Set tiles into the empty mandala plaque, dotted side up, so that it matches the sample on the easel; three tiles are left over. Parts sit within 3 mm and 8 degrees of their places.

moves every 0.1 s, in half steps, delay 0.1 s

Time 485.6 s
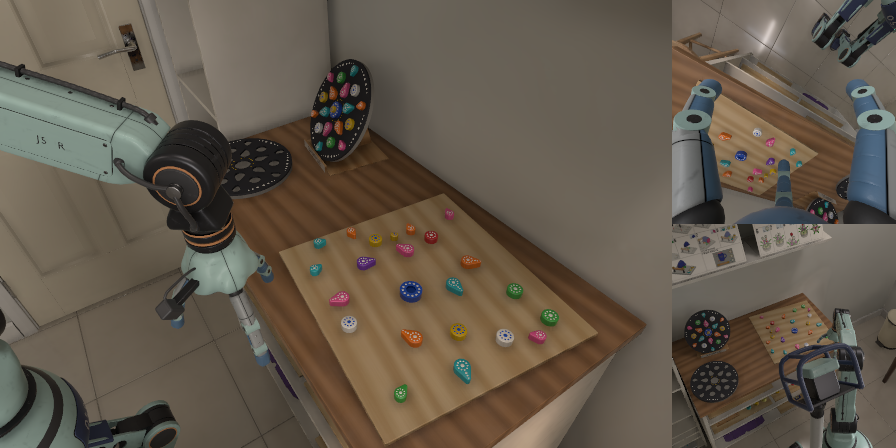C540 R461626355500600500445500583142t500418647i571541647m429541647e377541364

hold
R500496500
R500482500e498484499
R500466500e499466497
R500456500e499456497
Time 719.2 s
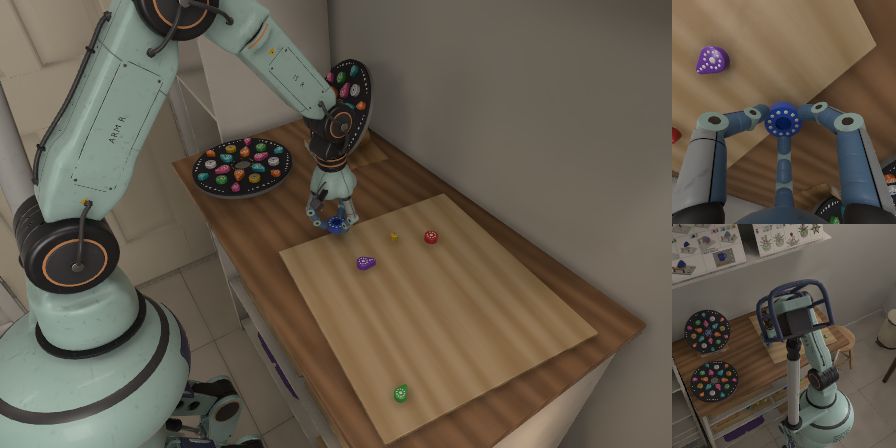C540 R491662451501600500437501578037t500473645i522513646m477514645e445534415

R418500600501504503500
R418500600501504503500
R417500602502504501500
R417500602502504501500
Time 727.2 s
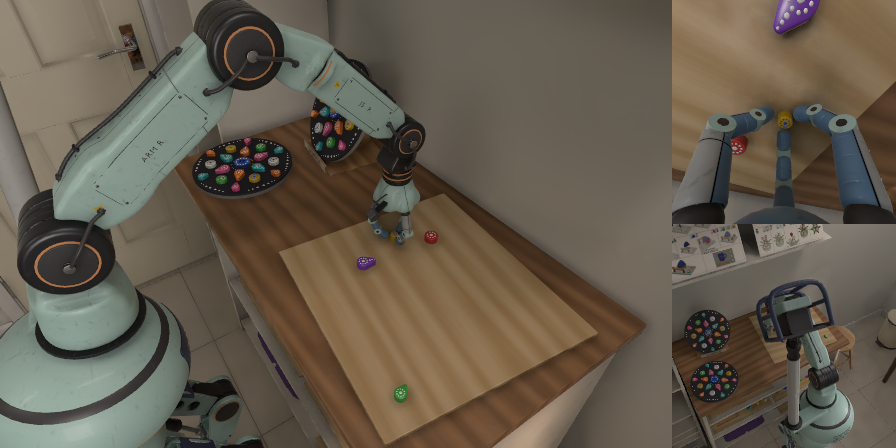C540 R528670442500600500461500592024t500480647i517510647m482510646e467552413

R500502500t500505500i496498500m504498500
Rt500501500i498499500m501500500
R500500500t500509496i489494494m511494495
Rt500516491i479488486m520489487
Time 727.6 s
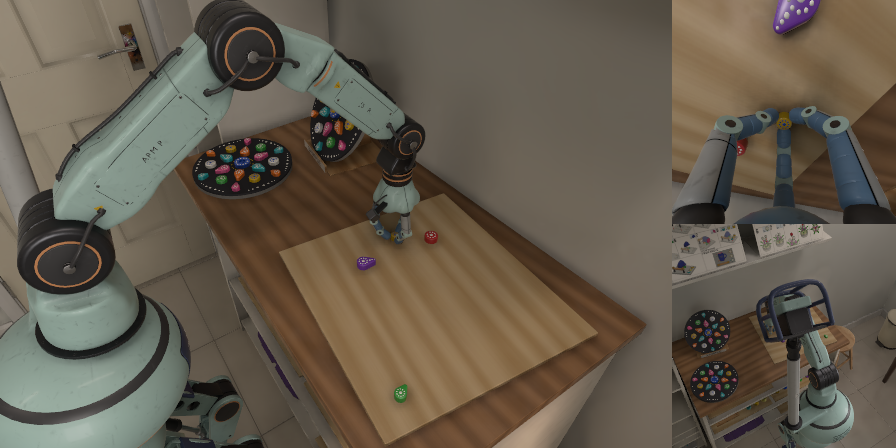C540 R528671442500600500461500592016t500484647i514508647m485508646e467552413

Rt500519489i476486483m524486484
Ri477487484
Rt500519489i475486482m525486482
Rt500520488i474486481m526485481
R500498500
R500496500
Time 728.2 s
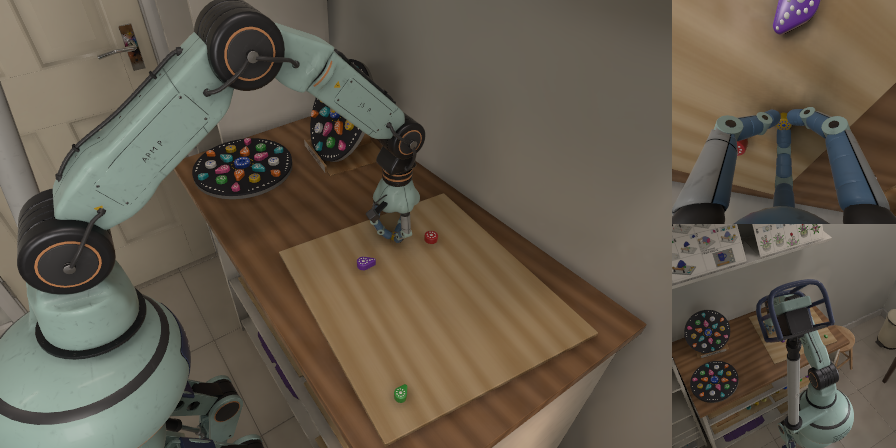C540 R528670442500600500461500592011t500487645i511506645m487507645e467552413

R500496500
R500494500
R500490500
R500486500
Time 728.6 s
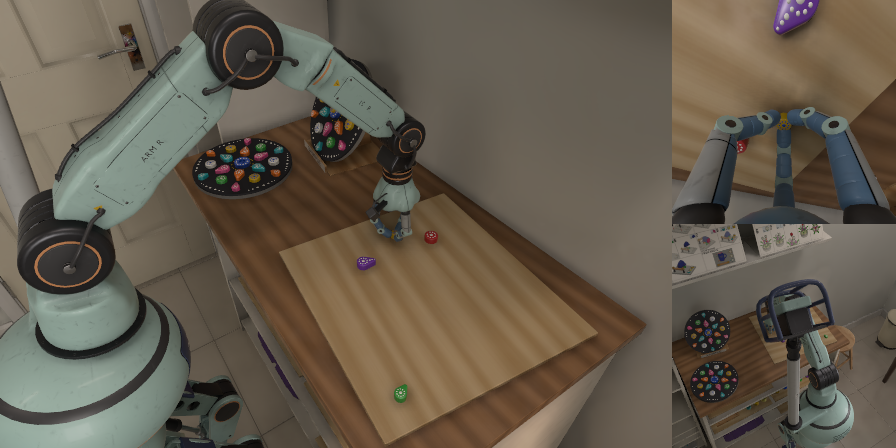C540 R528669442500600500461500592011t500487645i511506645m487507645e467551413

R497480501
R493474505
R485470514
R463476532500498500500
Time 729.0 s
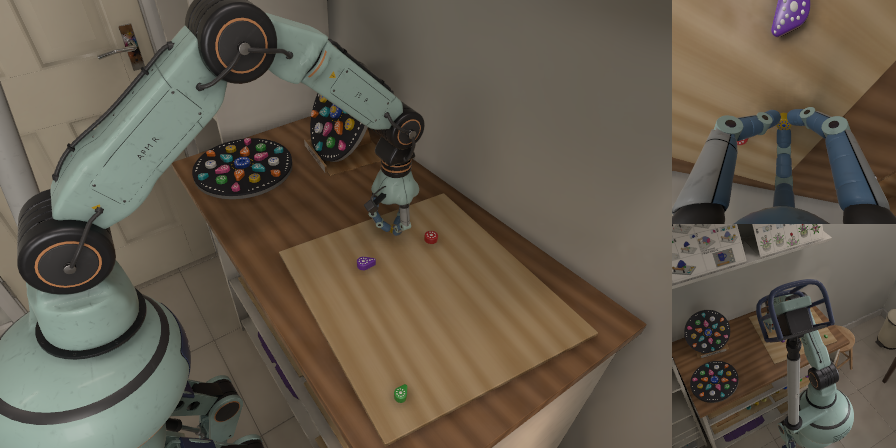C540 R527664443501600500461500592011t500487645i511506645m487507645e465549412

R440488549
R421494566499496502500
R408498577499494502500
R403500583500494500500
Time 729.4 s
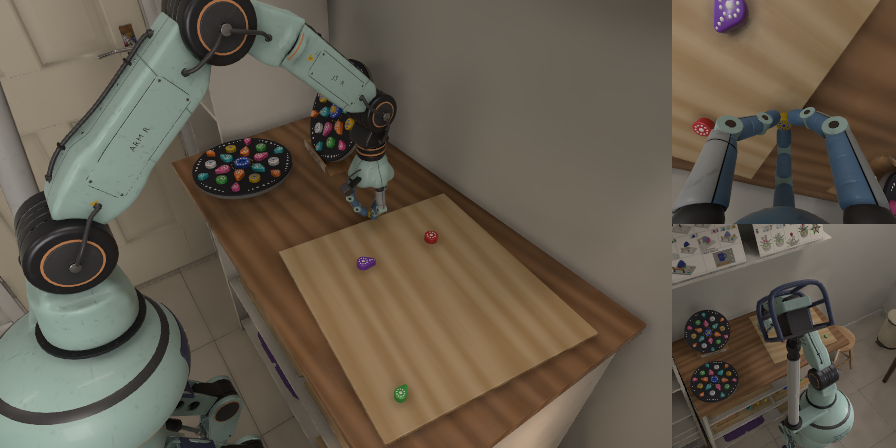C540 R513662455500600499459501591011t500487645i511506645m487507645e458544416

R400500583502496501500
R403500583502496501500
R403500583502494501500
R400500583501494503500
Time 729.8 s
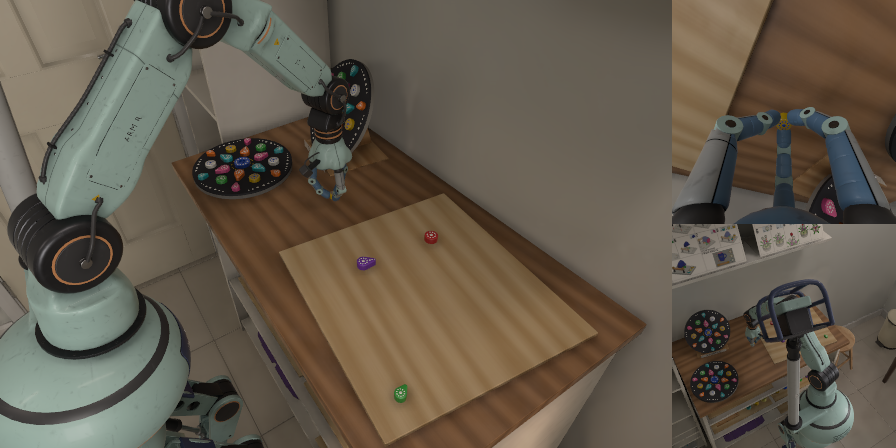C540 R488662475501600500455500589011t500487645i511506645m487507645e446541426

R403500581499494502500
R403500581500494500500
R403500583502496501500
R403500581502496501500
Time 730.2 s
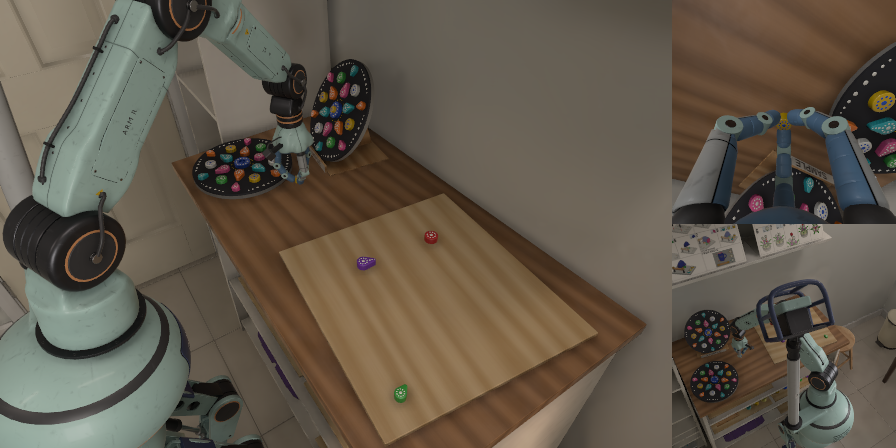C540 R470662491501600499452501588011t500487645i511506645m487507645e439541432

R400500583502494501500
R400500583502494501500m527485480
R403500583
R411500576500496500500
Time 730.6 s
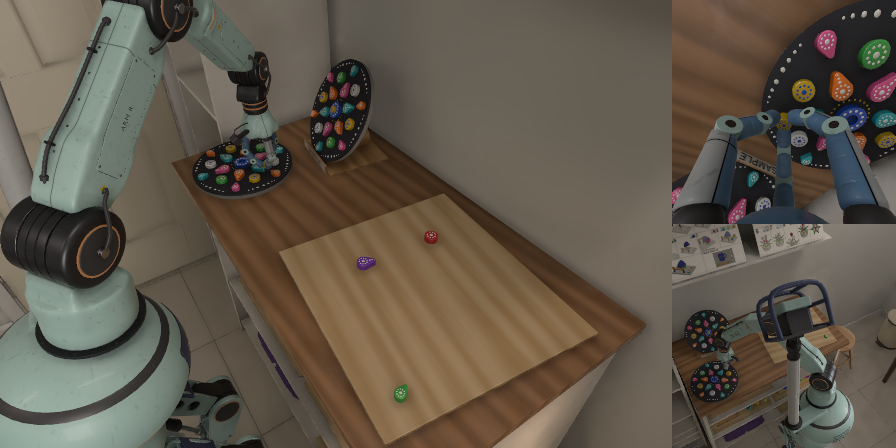C540 R448662509501600500449501586011t500487645i511506645m487507645e430545442

R417502570499494502500
R439506551
R460510535502498501500
R481512517
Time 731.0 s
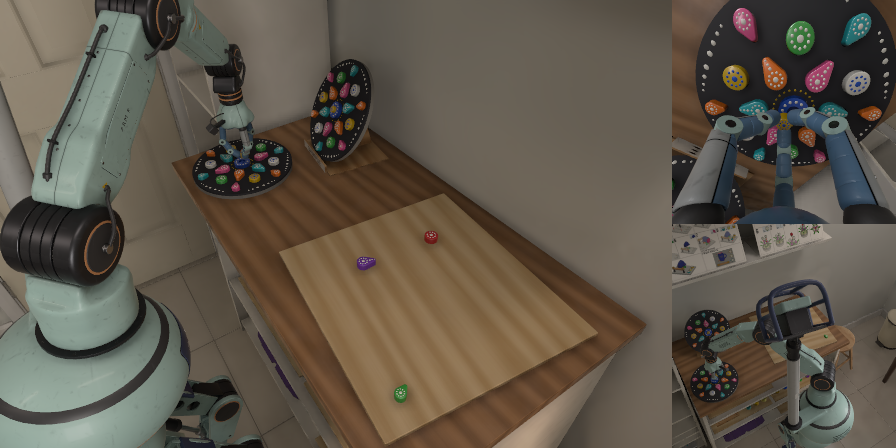C540 R432663523501600499446501584011t500487645i511506645m487507645e421552451

R494512503
hold
R502500501
hold
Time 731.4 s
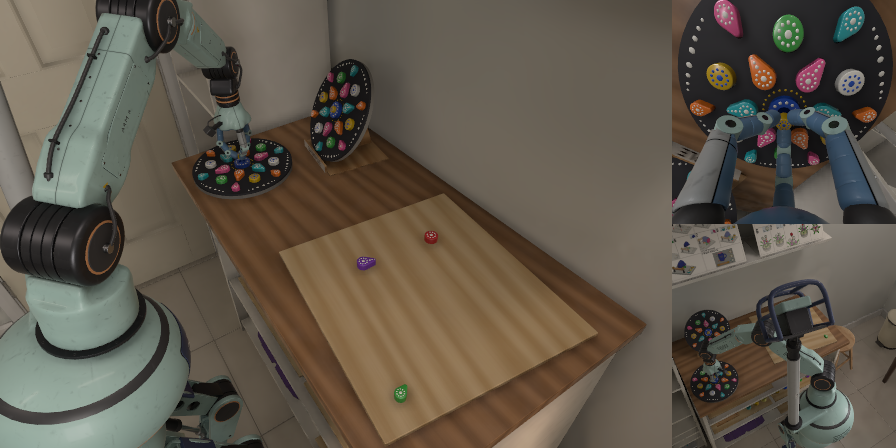C540 R431664523501600500446501584011t500487645i511506645m487507645e420553452

hold
hold
R500504500502500501500
R500510500503500502500
R501512498
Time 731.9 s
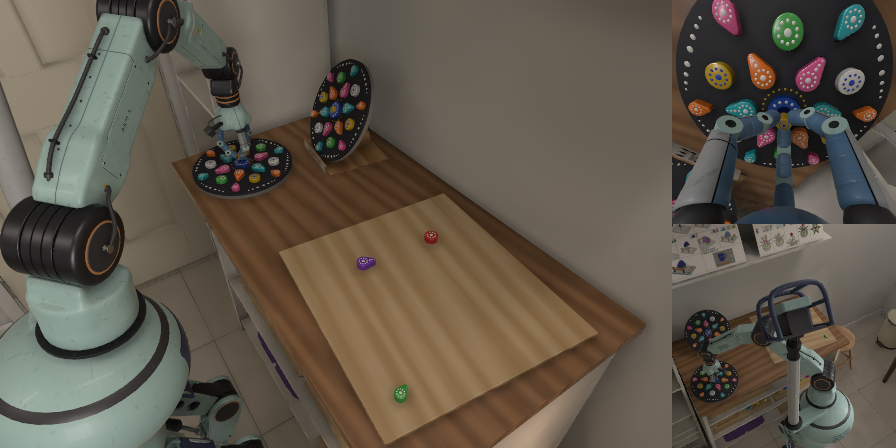C540 R431665524500600501446499584011t500487645i511506645m487507645e421553452

R500510500
R498508499
R500506500
R500506500
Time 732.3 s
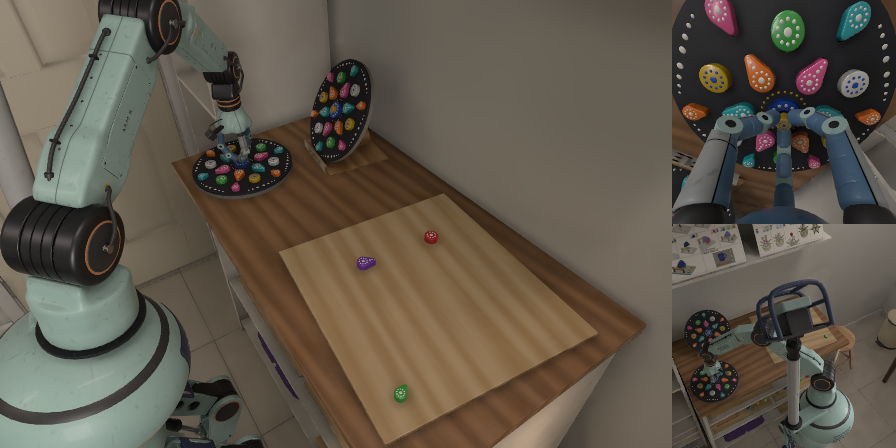C540 R431667523500600501446499584011t500487645i511506645m487507645e421554452

R500504500
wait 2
Rt500515492i479489487m521488486
Rt500505497i493496496m508496496
Rt500499500i501500500m499500500
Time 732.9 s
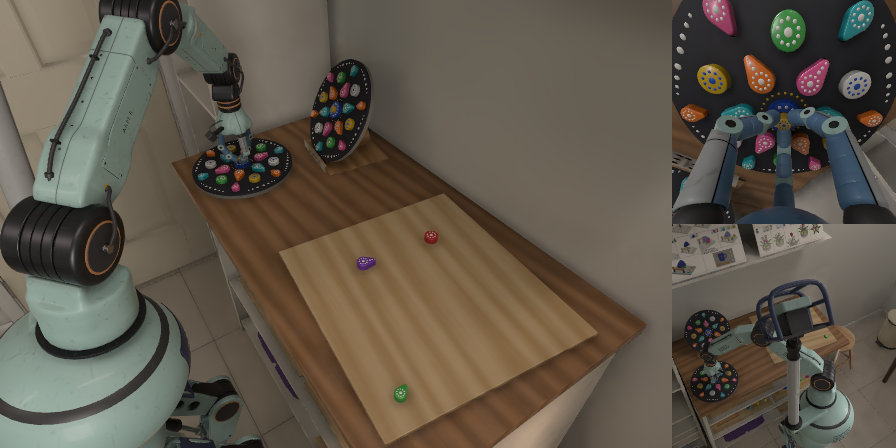C540 R431668524500600501446499584012t500487645i512506646m487507645e421554452

Rt500497500i503502500m497502500
Rt500497500i503502500m497502500
hold
Rt500498500i502502500
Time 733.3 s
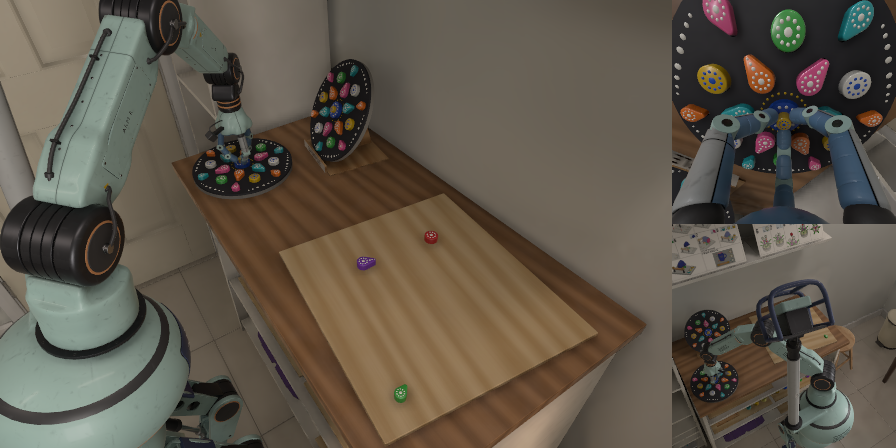C540 R431668524500600501446499584019t500483645i515508646m484509645e421554452

Rt500497500i503502500m499501500
Rt500497501m498501501
R500492500t500497501i502501501
R501482498t500492501i507504501m493504501
R503470486t500482501i515509501m485509501
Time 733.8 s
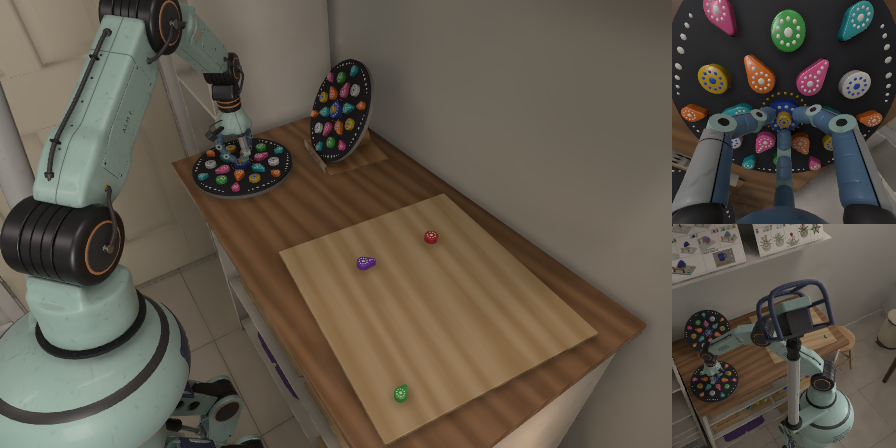C540 R431666524500600501446499584025t500479646i518510646m482510646e421553452

R506456469m486508500
R511444440
R515438412
R521434390
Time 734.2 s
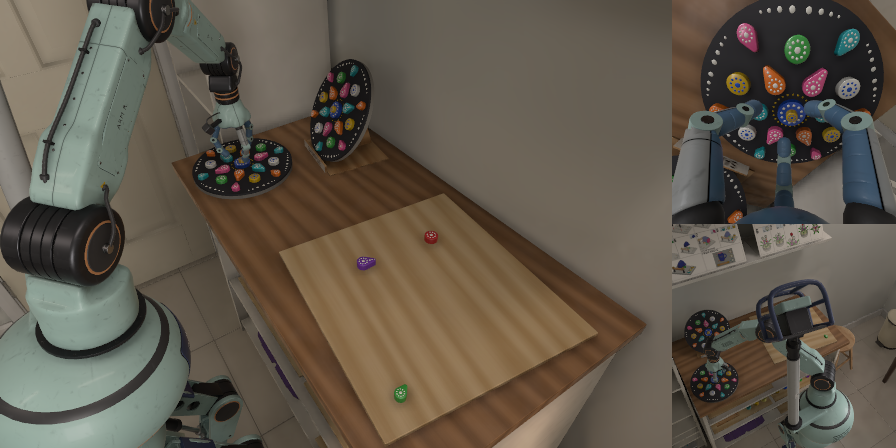C540 R433656514500600502446498584058t500462647i532518647m468518647e422540441

R526432377
R526438372
R525444374496500500500
R524454376
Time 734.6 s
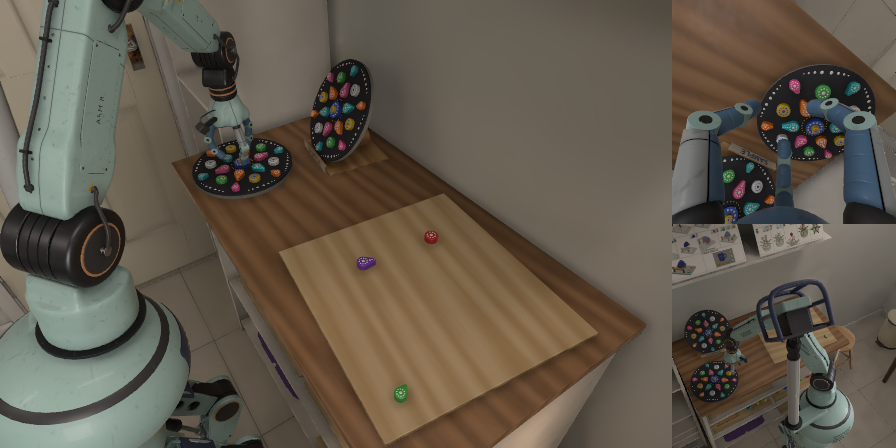C540 R437644491500600502446498584060t500462647i532519647m467519646e422527423

R523464378
R519480394
R515492417
R510498450
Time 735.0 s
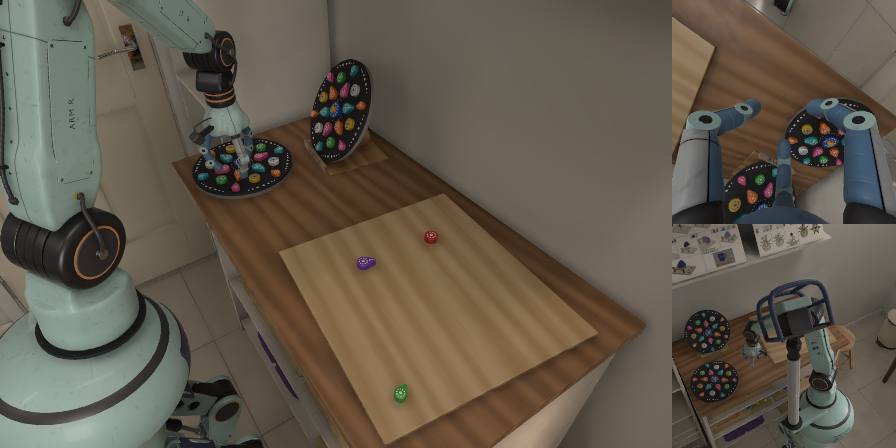C540 R442636464500600502446499584060t500462647i532519647m467519646e418517399

R505500475
R503500490
hold
R500500500
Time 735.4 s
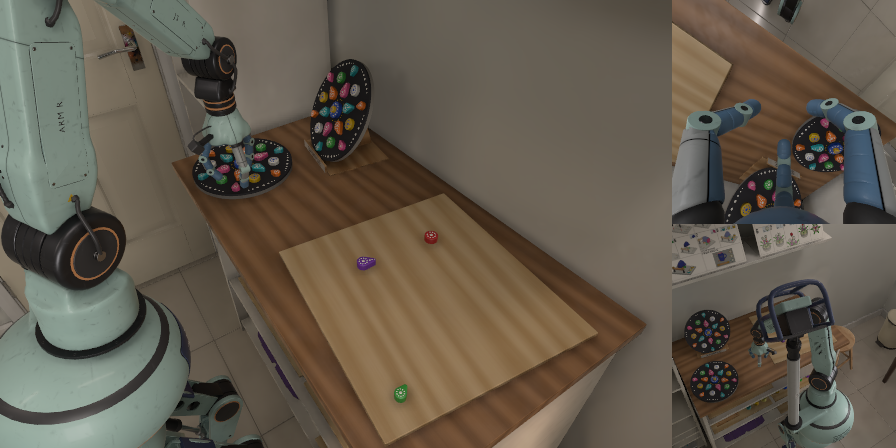C540 R444636459500600501446499584060t500462647i532519647m467519646e417516397

hold
hold
hold
hold
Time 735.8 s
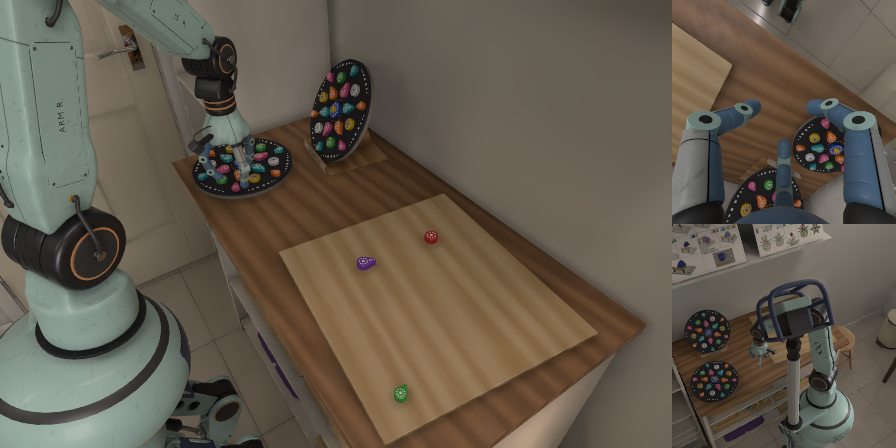C540 R444636459500600500446500584060t500462647i532519647m467519646e417516397

hold
hold
hold
hold
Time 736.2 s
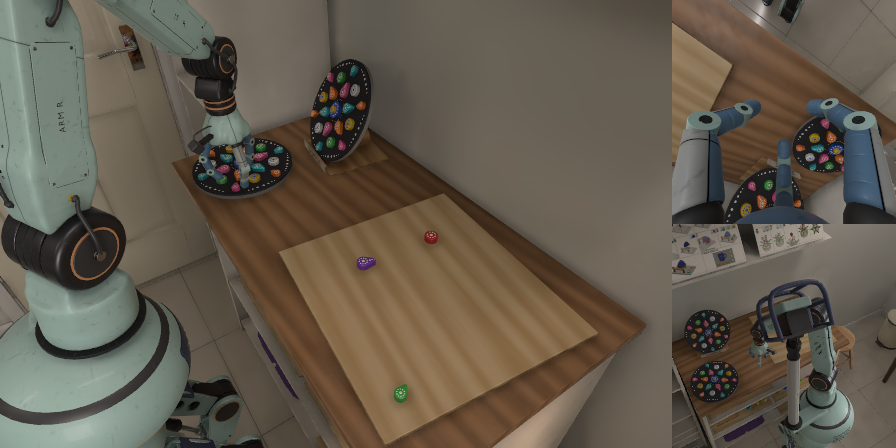C540 R444636459500600500446500584060t500462647i532519647m467519646e417516397

done
